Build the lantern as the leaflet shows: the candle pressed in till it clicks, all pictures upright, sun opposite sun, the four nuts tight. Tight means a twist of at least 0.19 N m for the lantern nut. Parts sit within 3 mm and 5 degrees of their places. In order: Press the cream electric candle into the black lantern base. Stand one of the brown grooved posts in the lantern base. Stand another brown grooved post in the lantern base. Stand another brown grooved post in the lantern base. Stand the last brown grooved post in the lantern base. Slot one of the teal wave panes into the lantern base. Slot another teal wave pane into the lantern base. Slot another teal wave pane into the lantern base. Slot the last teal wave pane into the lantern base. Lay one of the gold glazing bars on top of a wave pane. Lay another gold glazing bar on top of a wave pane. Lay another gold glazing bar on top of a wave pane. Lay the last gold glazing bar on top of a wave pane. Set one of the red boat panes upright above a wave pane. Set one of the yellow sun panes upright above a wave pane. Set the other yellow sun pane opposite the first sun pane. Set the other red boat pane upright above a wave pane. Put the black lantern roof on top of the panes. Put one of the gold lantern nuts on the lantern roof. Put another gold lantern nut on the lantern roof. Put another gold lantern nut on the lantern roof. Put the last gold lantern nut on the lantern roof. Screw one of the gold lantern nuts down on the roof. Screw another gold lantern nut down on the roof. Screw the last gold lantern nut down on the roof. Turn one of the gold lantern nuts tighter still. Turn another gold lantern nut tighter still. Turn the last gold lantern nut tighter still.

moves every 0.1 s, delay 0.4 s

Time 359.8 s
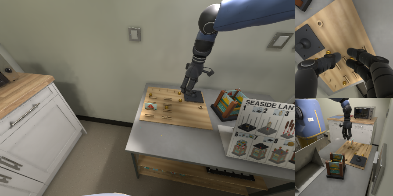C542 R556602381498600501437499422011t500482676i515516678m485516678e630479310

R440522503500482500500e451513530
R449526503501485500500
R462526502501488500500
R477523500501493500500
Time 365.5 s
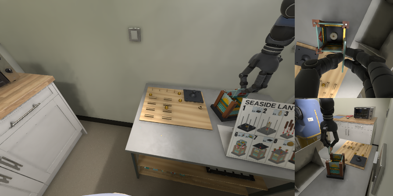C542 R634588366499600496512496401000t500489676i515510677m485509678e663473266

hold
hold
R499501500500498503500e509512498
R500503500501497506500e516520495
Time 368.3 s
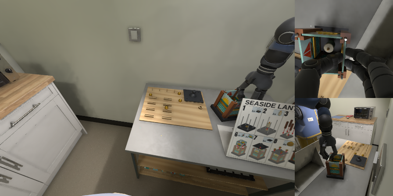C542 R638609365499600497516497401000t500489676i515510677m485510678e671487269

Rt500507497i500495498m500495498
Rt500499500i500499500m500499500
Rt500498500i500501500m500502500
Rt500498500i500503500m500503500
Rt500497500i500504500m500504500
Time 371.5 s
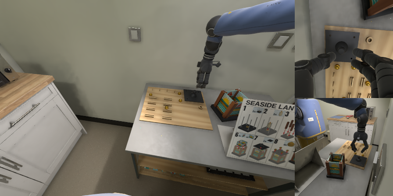C542 R593617416500600499484499401038t500469677i515530678m485529678e633496319

hold
R499499499
hold
hold
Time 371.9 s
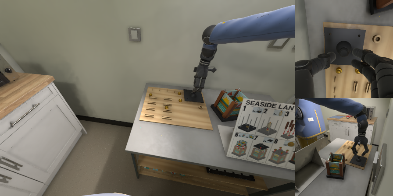C542 R592622417500600500483500401038t500469677i515530678m485529678e633500321

hold
R499499499
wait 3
R499502499
R499507499
R499513499
R499516500
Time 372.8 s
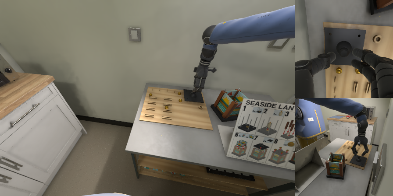C542 R592623417500600501483501401038t500469677i515530678m485529678e634500320

R499514500
R499509499
R499503499
hold
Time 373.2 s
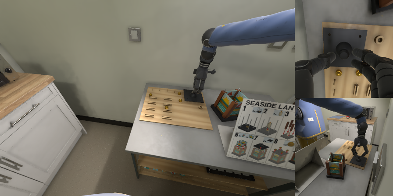C542 R592629417500600500483500401038t500469677i515530678m485529678e634503322

hold
hold
Rt500504500i500496500m500496500
Rt500505500m500495500
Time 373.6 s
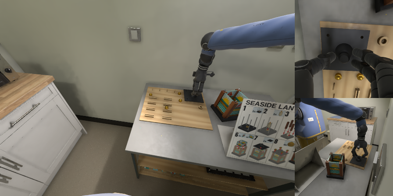C542 R592631417500600501483501401038t500469677i515530678m485529678e634505322

Rt500505500i500496500m500495500
Rt500505500i500496500m500495500
Rt500505500i500496500m500495500
Rt500505500i500496500m500495500
Rt500499500i500496500m500495500
Rt500499500i500496500m500495500
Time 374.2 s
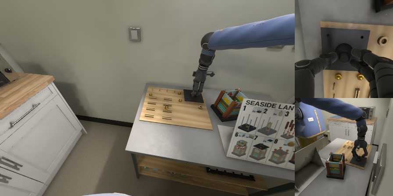C542 R592631417500600501483501401029t500474676i515526678m485525678e634505322

Ri500496500m500500499
Ri500496501m500501500
Ri500496501
Rt500501500i500499500m500499500
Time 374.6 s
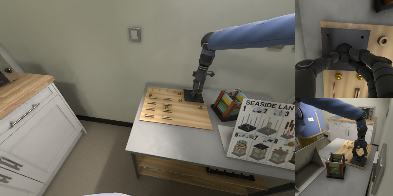C542 R592631417500600501483501401021t500476677i515520678m485519679e634505322

Rt500508497i500495497m500493498
Rt500513496i500491496m500490497
R498498499t500514495i500490496m500489496
R498493499t500514495i500490496m500489496
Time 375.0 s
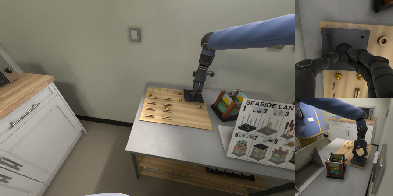C542 R592631417500600501483501401019t500477677i515517678m485520678e634505322

R499486500t500515495i500489496m500488496
R499476500t500516494i500488495m500487495
R500467499t500517493i500487495m500485494e496483495
R502454497500499500500t500519492i500485494m500484494e497475490
R505445493500498500500i500484494m500483494e498471486
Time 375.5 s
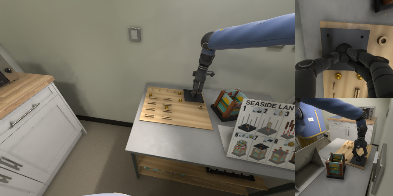C542 R592629417500600501483500401016t500479676i515516678m485519678e634504321

R510440489500497500500e502469481
R516440485499497500500e504469478
R523443479499496500500i500485494e508470475
R528448474499494500500e512473471
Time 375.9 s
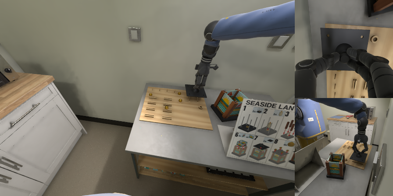C542 R593612415500600501484501401015t500479676i515516678m485518678e634493316

R534456469499493499500e516476467
R537463465498492499500e519480465
R541474461498492500500e523486464
R544484459498491500500e526491462
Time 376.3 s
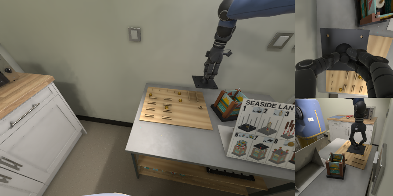C542 R603589407500600501491501400015t500479676i515516678m485518678e639480304

R545497458498491500500e528498463
R542507460498491500500e528504467
R534518468499493500500e525511476
R523523478499495499500e519513486
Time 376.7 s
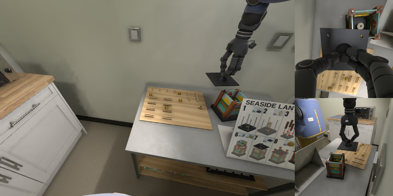C542 R622578390500600500504500400015t500479676i515516678m485518678e649473287

R511522487e512513497
R503515495e506509502
R499506499
hold
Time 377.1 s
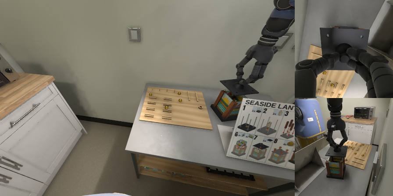C542 R634585379500600499513499401015t500479676i515516678m485518678e659475275

hold
hold
hold
hold
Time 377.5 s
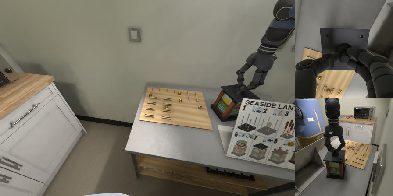C542 R636590378500600498514498401015t500479676i515516678m485518678e661477275

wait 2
R498501499500501501500
R499504500501502502500
R500505500501502501500
R499504499
R498503499i500486495m500483493
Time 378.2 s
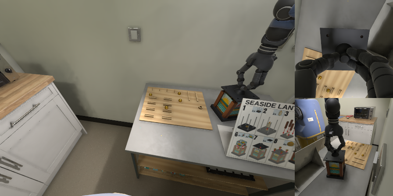C542 R636590378500600498513498401015t500479676i515516678m485518678e661478275

R498502499
hold
hold
hold
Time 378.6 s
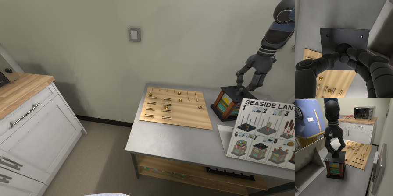C542 R636593378499600499511499401015t500479676i515516678m485518678e663480275

R499499499
R499501499
R499503500
R499503500
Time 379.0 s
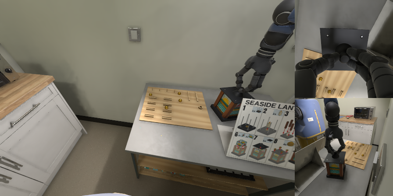C542 R636594378499600499511499401015t500479676i515516678m485518678e663480275

hold
hold
R498500499t500515494i500489496m500487495
Rt500505499i500496499m500495499
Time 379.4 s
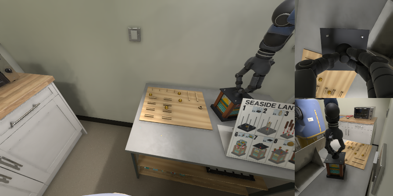C542 R636596378499600499511499401015t500479676i515516678m485518678e663481275

Rt500499500i500501500m500501500
Rt500498500i500502500m500502500
Rt500497500i500503500m500503500
Rt500496500i500504500m500504500
Rt500493500i500511500m500508500
Rt500496500
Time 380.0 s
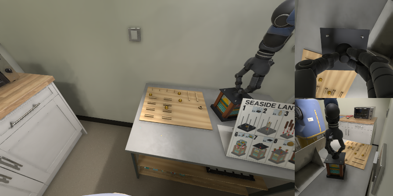C542 R636596378499600499511499401018t500477677i515517678m485519678e663481276

Ri500506500m500504500
Ri500501500
R499497499
R499494499
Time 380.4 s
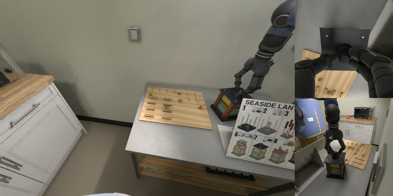C542 R636596378499600499511499401033t500471677i515526678m485526678e663481275

R499490500
R498483500
R498479500
R499481499
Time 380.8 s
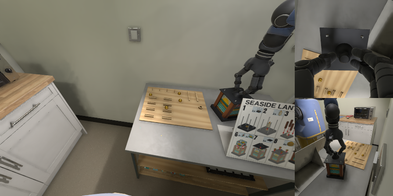C542 R636595378499600499511499401034t500471677i515528678m485528678e663481275

R499487499
R499493499
hold
hold
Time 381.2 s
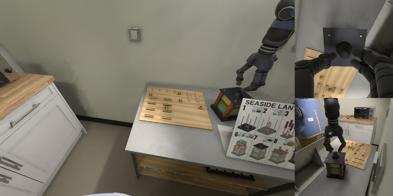C542 R636588378499600499511499401034t500471677i515528678m485528678e662478274

hold
Rt500491503i500509502m500509502
Rt500471506i500529505m500525504
Rt500454504i500544503m500547503
Rt500451497i500551497m500548498
Rt500468495i500536495m500533496
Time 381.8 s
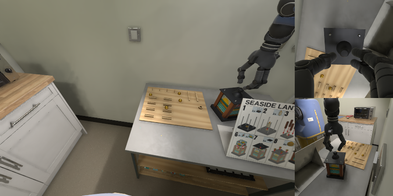C542 R636587378499600499511499401035t500471677i515528678m485528678e662478274

Rt500483495m500520495
Rt500491497
Rt500494498i500502499
R498497500t500503499i500497499m500496499
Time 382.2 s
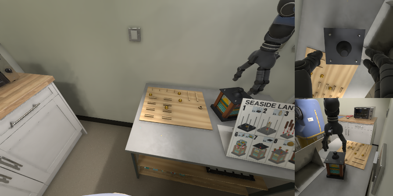C542 R636587378499600499511499401144t500416679i515584680m485581681e662478274

R495494501t500513500i500489500m500488500e496497504
R490491503i500489500m500488500e493495506
R476493507t500510500i500489500m500488500e490497513
R462499513500499500500t500507500i500489500m500488500e486501521
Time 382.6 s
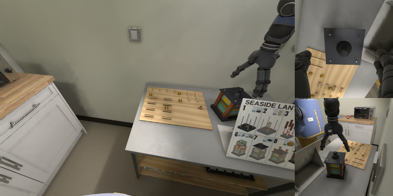C542 R636587378499600499511499401152t500407676i515590678m485590678e662478274

R450509518500498500500t500507500i500489500m500488500e482504530
R444517520t500506500i500489500m500488500e480508535
R442522520501499500500t500506500i500489500m500488500e480511538
R443524520501498500500t500507500i500489500m500488500e479514538
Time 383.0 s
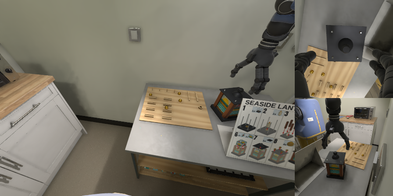C542 R627585381499600499512499401127t500423677i515574679m485572678e657475279

R444527520501498500500t500508500i500489500m500488500e478516539
R444530519t500509500i500489500m500488498e476519539
R446532519501499500500t500509500i500489498m500488493e476520538
R447534518502498500500t500510500i500488492m500488487e475523538
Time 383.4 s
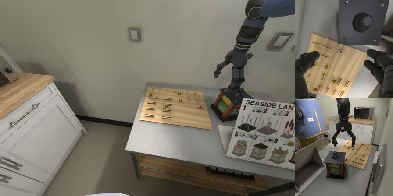C542 R607593389500600499514499401107t500430677i515561678m485559678e648478294

R449537518t500510500i500488487m500488485e475526537
R453540516t500509499i500488484m500489489e475528535
R463540513501499501500t500511492i500489489m500490494e479528530
R473536509t500512487i500490495m500498499
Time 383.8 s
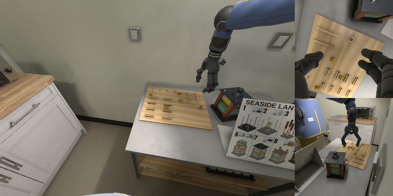C542 R585606397500600499516499401081t500441677i515547677m485543673e636485310

R485527505t500512484i500497499m500496500
R493517502t500511489i500496500m500498500
R498508499t500509494i500498500
Rt500507499
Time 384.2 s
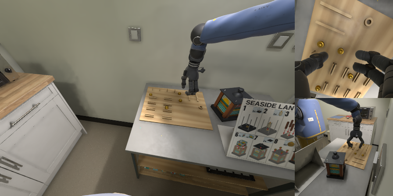C542 R566625404500600499518499402049t500457670i515530660m485529660e627495323

Rt500497504i500497499m500497499
Rt500494502i500499500m500499500
R499499500t500502499
R499503500i500501500
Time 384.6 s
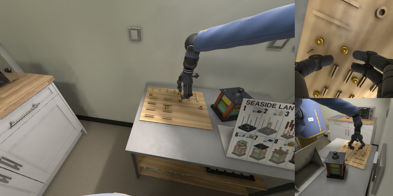C542 R565630405499600500518500402034t500470658i515527660m485527660e626499325

R499509500m500501500
R499517499
R499523499
R499525499501499499500
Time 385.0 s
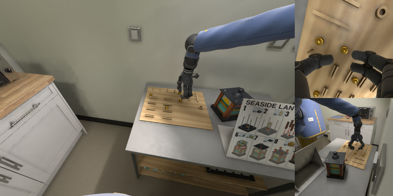C542 R565630405499600500518500402035t500468660i515526660m485526660e627499325

R499523499
R498518499
R499511499
R499504499
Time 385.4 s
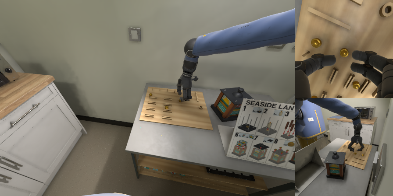C542 R565638405499600500518500402033t500471659i515526660m485527660e627505327

R499501499
hold
hold
Rt500505500i500495500m500495500
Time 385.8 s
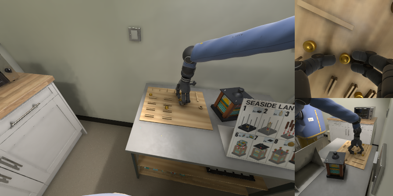C542 R565645405500600501518501402033t500471659i515526660m485527660e627509329

hold
Ri500495500m500495500
Rt500503500i500495500m500495500
Ri500495500m500495500
Rt500503499i500495500m500495500
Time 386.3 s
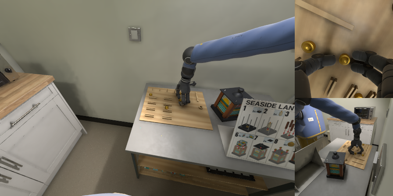C542 R565645405500600501518501402028t500474659i515524660m485524660e627509329

Rt500504499i500495500m500495500
Rt500499500i500501500m500495500
Rt500499500m500495500
Rt500502499i500498499m500500499
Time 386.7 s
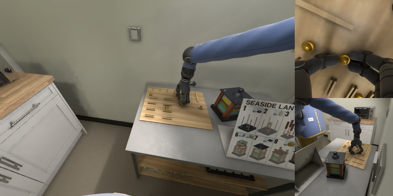C542 R565645405500600501518501402019t500477659i515518660m485518660e627509329

Rt500504498i500496499m500501499
Ri500497499
Rt500503499m500499499
Rm500499500
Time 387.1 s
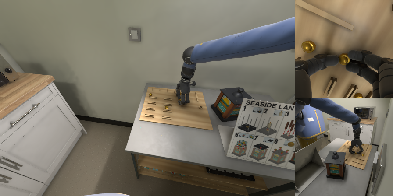C542 R565645405500600501518501402016t500477659i515518660m485514660e627509329

R499497499i500497499
R499494499
R500490499499501500500e499495499
R500488499e499494498
